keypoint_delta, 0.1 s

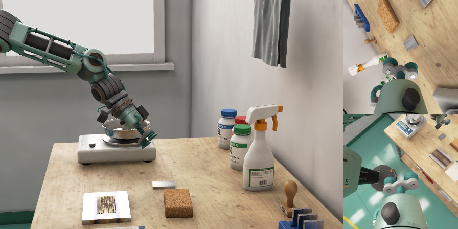R -512 170 1166, 26 82 51, 93 -6 -37, 40. L -60 408 1339, 63 71 -32, -41 65 64, 40. Camera 521, 0 24 97, 100 0 0

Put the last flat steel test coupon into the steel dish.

R500500501 L507535471529477487513468489
